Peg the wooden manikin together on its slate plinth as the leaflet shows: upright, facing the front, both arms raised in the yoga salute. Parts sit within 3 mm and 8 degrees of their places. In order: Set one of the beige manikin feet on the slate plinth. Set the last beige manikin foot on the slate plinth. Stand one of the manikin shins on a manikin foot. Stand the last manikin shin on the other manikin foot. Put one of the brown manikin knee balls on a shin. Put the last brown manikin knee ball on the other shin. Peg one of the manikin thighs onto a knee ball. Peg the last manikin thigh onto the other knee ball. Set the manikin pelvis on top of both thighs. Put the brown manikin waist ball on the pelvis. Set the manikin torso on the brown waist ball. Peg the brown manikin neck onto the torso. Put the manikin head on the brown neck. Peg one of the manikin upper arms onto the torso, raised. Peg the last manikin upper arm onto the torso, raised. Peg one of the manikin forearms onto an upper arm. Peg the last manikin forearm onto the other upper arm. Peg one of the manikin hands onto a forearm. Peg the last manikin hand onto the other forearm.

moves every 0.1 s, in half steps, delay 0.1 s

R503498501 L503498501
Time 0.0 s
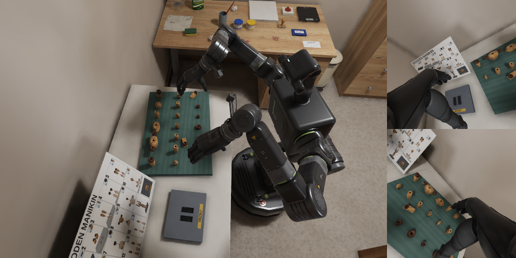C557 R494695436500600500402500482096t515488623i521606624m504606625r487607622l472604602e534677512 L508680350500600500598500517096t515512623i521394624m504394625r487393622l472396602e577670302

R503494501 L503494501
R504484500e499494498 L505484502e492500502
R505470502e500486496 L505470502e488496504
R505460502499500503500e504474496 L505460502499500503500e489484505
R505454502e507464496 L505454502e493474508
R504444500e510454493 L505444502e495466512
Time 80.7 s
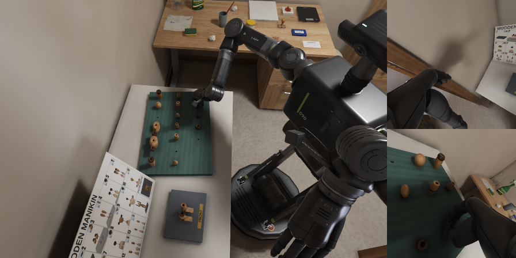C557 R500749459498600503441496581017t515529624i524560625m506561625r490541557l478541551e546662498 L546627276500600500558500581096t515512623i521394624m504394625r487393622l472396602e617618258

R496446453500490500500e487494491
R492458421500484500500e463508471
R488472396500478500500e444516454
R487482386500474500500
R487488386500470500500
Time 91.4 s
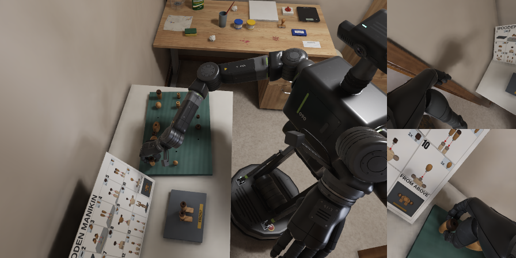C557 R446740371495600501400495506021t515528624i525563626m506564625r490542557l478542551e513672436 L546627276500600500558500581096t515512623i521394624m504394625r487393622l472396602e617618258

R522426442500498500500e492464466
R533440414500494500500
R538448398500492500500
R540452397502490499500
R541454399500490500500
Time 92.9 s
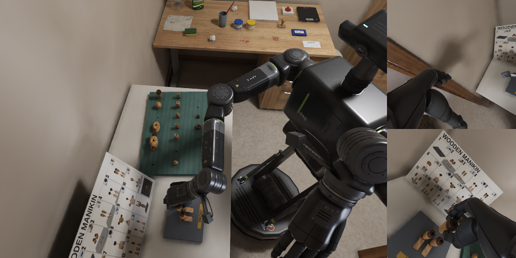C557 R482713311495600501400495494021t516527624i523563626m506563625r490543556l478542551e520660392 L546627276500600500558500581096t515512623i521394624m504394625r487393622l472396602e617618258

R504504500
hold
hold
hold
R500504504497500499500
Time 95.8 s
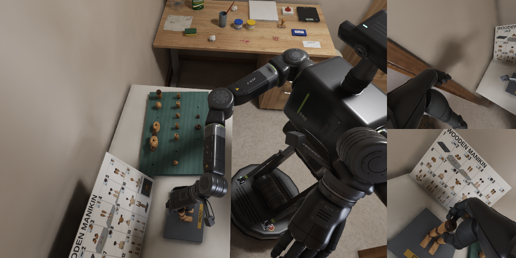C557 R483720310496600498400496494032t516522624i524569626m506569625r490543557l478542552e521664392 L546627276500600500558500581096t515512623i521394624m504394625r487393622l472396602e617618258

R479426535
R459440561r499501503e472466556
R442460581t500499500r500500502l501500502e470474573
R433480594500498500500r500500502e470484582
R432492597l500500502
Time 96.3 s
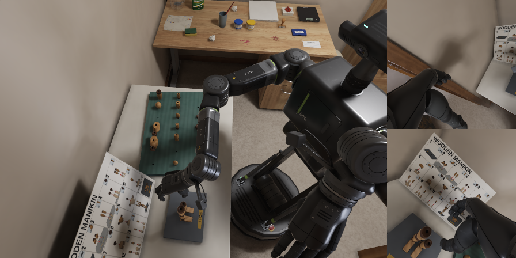C557 R475705321496600498400496494060t515509624i523584626m506584625r490541564l478540557e515656403 L546627276500600500558500581096t515512623i521394624m504394625r487393622l472396602e617618258

R435500598500496500500r500499501
R436504595500496500500r500499501
R437508597500496500500
R438510600500496500500l501499501e495504579
R441514601500496500500e499500579
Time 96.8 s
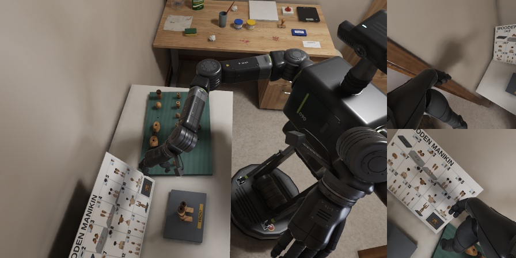C557 R458705345496600498401496491060t515510625i523584626m506584625r490540566l478540559e510657424 L546627276500600500558500581096t515512623i521394624m504394625r487393622l472396602e617618258

R444516602501494502500
R447520603501494502500
R449520604501494502500
R454524604500496500500
R459526606500494500500e515510566
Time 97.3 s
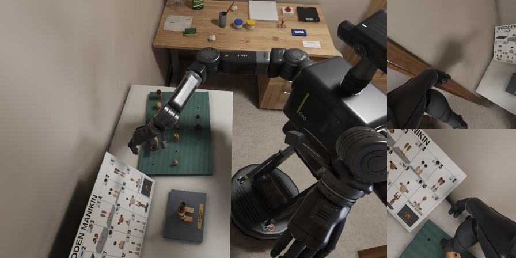C557 R444710370496600498401495486060t515510625i523584626m506584625r490540566l479539560e511659443 L546627276500600500558500581096t515512623i521394624m504394625r487393622l472396602e617618258

R468526606500494500500e517506565
R474526609501494502500e520504566
R484524611501494502500
R492520614
R499520614500496500500
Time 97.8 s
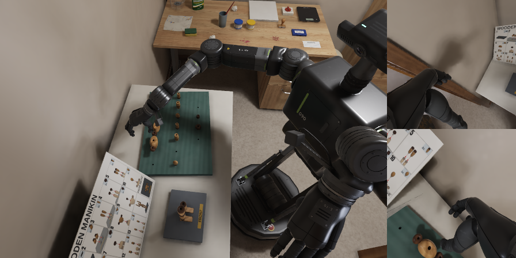C557 R435717397495600498402495481060t515510625i523584626m506584625r490540566l479539560e516661460 L546627276500600500558500581096t515512623i521394624m504394625r487393622l472396602e617618258

R504518614500494500500
R507516613500494500500
R512514613500494500500
R516514613500494500500e544490561
R519514614
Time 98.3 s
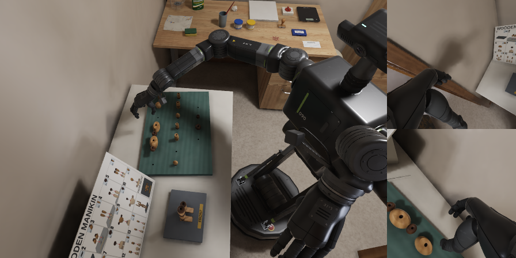C557 R436723427495600498403495476060t515510625i523584626m506584625r490540566l479539560e526662478 L546627276500600500558500581096t515512623i521394624m504394625r487393622l472396602e617618258

R521514613501496502500
R523514614500496500500
R523512612500496500500
R522514610
R522516601
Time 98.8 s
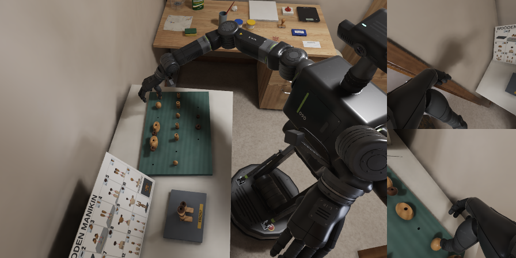C557 R441727456495600498404495472060t515510625i523584626m506584625r490540566l479539560e537660491 L546627276500600500558500581096t515512623i521394624m504394625r487393622l472396602e617618258

R519516591
R516514568
R509510545
R505506520
hold
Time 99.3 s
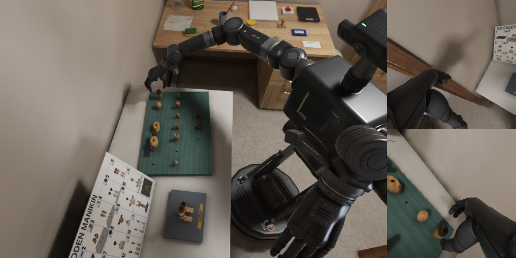C557 R444731476495600498404495472060t515510625i523584626m506584625r490540566l479539560e543660496 L546627277500600500558500581096t515512623i521394624m504394625r487393622l472396602e617618258

hold
hold
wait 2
R502498495
R504498494
hold
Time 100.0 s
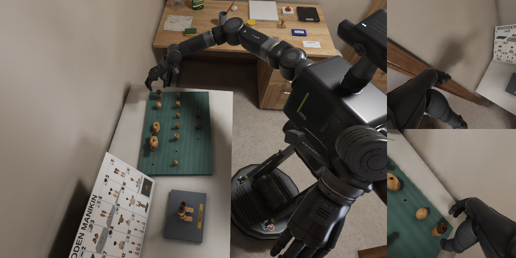C557 R445732477495600498404495472060t515510625i523584626m506584625r490540566l479539560e543660496 L546627276500600500558500581096t515512623i521394624m504394625r487393622l472396602e617618258

hold
hold
R502508499t500504500i500497500m500496500
R504520498t500510500i500491500m500490500
R504532498500498500500t500512500i500490500m500488500
R504534498t500511500i500488500m500488500
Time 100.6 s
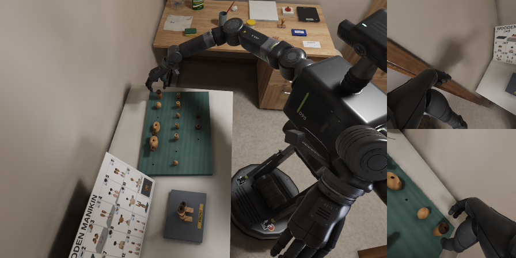C557 R445734477495600498404495472051t515514625i523580626m506579625r490540566l479539560e542661496 L546627276500600500558500581096t515512623i521394624m504394625r487393622l472396602e617618258

R504532498t500510500i500487500m500488500
R502526499t500510500i500493500m500495500
R502520499t500504500i500493499m500495500
R502514499t500501499i500496499m500498499
Rt501507497i499493498m500495498r500500498l500501498
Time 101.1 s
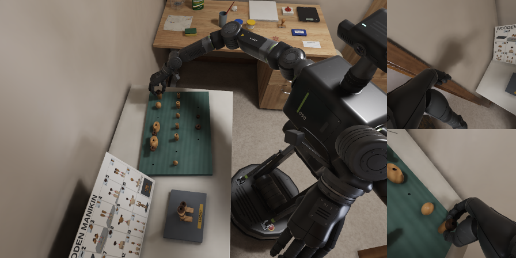C557 R445742477495600498404495471023t515527625i524565626m506565626r490540566l479539560e541664494 L546627276500600500558500581096t515512623i521394624m504394625r487393622l472396602e617618258

Rt502516495i499492497m500493497r500500497l501500497
Rt502518495i499491497r500500497l501500497
Rm500493498r500500497l501500497
Rr500500497
Rr500500497l500500498
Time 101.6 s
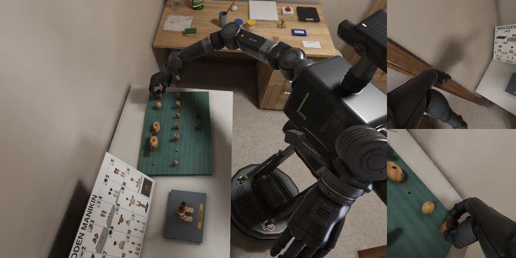C557 R445743477495600498404495471022t515527624i524564625m506564625r490540563l479539556e541664493 L546627276500600500558500581096t515512623i521394624m504394625r487393622l472396602e617618258

Rm500493497r500500497l500500498
hold
Rr500501497l500501498
hold
hold
R503482496r499501499l500501499
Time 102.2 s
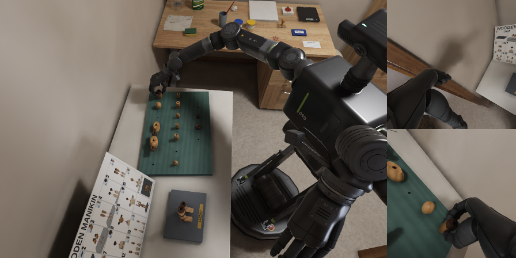C557 R445743477495600498404495471022t515527624i524564625m506564625r490541557l479540552e541664493 L546627276500600500558500581096t515512623i521394624m504394625r487393622l472396602e617618258

R501464497
R499436494
R495420485r500502499l500501499
R481420462501502502500e495476498
R468434436
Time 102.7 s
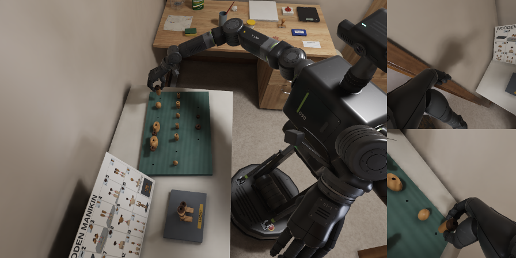C557 R444731475495600498404495472022t515527624i524564625m506564625r490542556l478542551e542661496 L546627276500600500558500581096t515512623i521394624m504394625r487393622l472396602e617618258

R461460410500504500500
R464482397500506500500
R473494388500506500500
R481496386500506500500
R489496385500506500500
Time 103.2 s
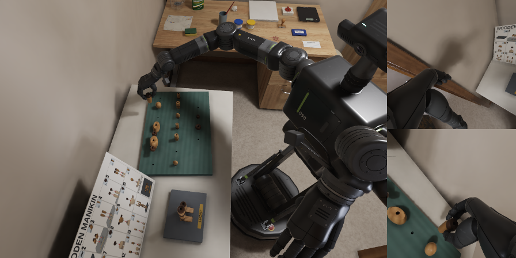C557 R435724451495600499403495475022t515527624i524564625m506564625r490543556l478542551e534660488 L546627276500600500558500581096t515512623i521394624m504394625r487393622l472396602e617618258

R496498386500508500500e463502454
R500498384501508502500e464500451
R498498385501508502500
R502500385500508500500
R507500385500508500500
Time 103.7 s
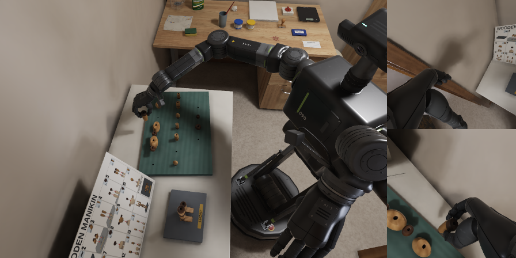C557 R434724422495600499402495482022t515527624i524564625m506564625r490543556l478542551e524662475 L546627276500600500558500581096t515512623i521394624m504394625r487393622l472396602e617618258

R513498388500508500500
R519496385500508500500e470504432
R525494389500508500500e472500431
R531492388501508502500e477500431
R537490392499508503500e479502432
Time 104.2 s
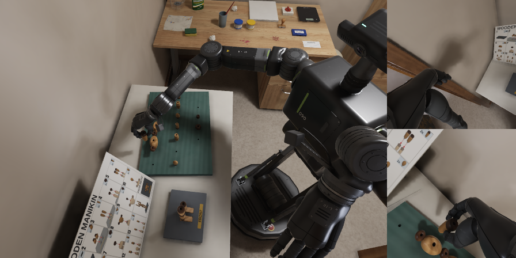C557 R437724393495600500401495489022t515527624i524564625m506564625r490543556l478542551e516664458 L546627276500600500558500581096t515512623i521394624m504394625r487393622l472396602e617618258

R543490393500508500500t503517495
R549488397500508500500
R552486398500508500500
R556486402500506500500
R562486404500506500500e495494428
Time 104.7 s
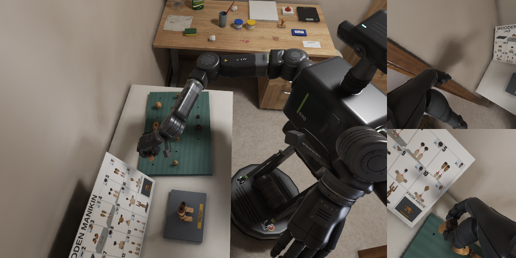C557 R449722366494600500400494496021t516527624i524564625m506564625r490543556l478542551e512665441 L546627276500600500558500581096t515512623i521394624m504394625r487393622l472396602e617618258

R566484409500506500500
R569482410500506500500
R570484411
R570484413500504500500
R570484413e513496415
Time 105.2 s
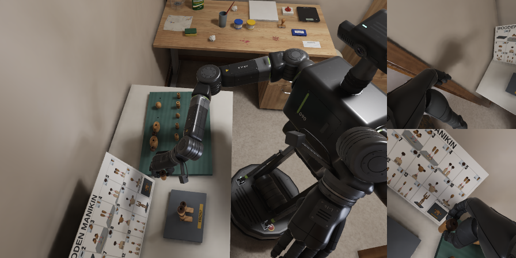C557 R465718343494600500400494501021t516527624i524564625m506564625r490543556l478542551e511664422 L546627276500600500558500581096t515512623i521394624m504394625r487393622l472396602e617618258

R570484413e518492415
R564484418e520490420
R558486428
R543490447
R530496467
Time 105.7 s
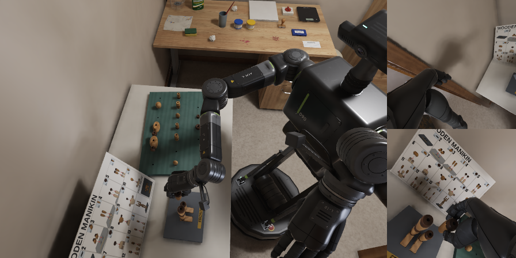C557 R482715322494600500400494502021t516527624i524564625m506564625r490543556l478542551e516663402 L546627276500600500558500581096t515512623i521394624m504394625r487393622l472396602e617618258

R515498486
R507498496
hold
hold
hold
hold
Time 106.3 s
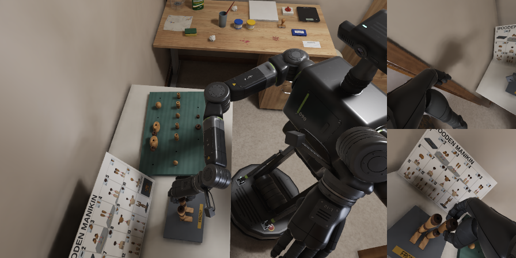C557 R484715318494600500400494502021t516527624i524564625m506564625r490543556l478542551e518663398 L546627276500600500558500581096t515512623i521394624m504394625r487393622l472396602e617618258

hold
R499498507
hold
hold
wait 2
R502504504499502498500
